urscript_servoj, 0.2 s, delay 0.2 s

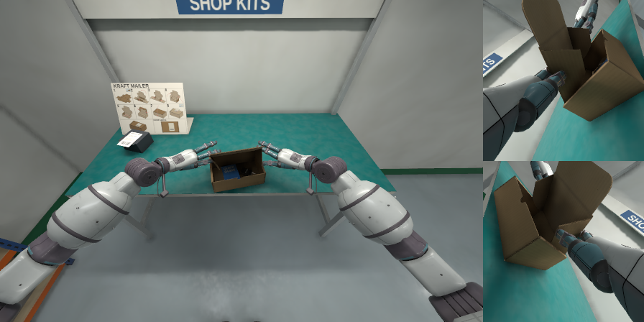R joints 34 43 -24 111 56 -35 -39, 707 -184 871, 57 12 -81, 42 81 42, 43, tips 83 124 90, 35 185 106, 6 190 126. L joints 33 50 -26 113 54 -30 -32, 696 215 879, 58 -9 -81, -45 79 -41, 37, tips 72 -128 92, 56 -181 109, 6 -190 126. Torso joints 493. Base. Head 0 48. Camera 186 -1 1457, 67 0 -74, 0 -100 0
servoj([0.5847, 0.7545, -0.4202, 1.9418, 0.9831, -0.6067, -0.6721]) # right
rq_move(162) # right
set_thumb([0.083, 0.124, 0.090]) # right
set_index([0.035, 0.185, 0.106]) # right
set_middle([0.006, 0.190, 0.126]) # right
servoj([0.5711, 0.8672, -0.4484, 1.9775, 0.9489, -0.5306, -0.5543]) # left
rq_move(177) # left
set_thumb([0.072, -0.128, 0.092]) # left
set_index([0.056, -0.181, 0.109]) # left
set_middle([0.006, -0.190, 0.126]) # left
set_torso([0.493])
set_base([0.000, 0.000, 0.0000])
set_head([-0.0005, 0.8361])

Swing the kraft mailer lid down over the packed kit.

servoj([0.5923, 0.7482, -0.4278, 1.9472, 0.9539, -0.6281, -0.6669]) # right
rq_move(202) # right
set_thumb([0.036, 0.136, 0.089]) # right
set_index([0.065, 0.172, 0.118]) # right
set_middle([0.006, 0.189, 0.126]) # right
servoj([0.5691, 0.8546, -0.4441, 1.9824, 0.9014, -0.5561, -0.5391]) # left
rq_move(180) # left
set_thumb([0.071, -0.128, 0.092]) # left
set_index([0.045, -0.177, 0.118]) # left
set_head([-0.0005, 0.8336])
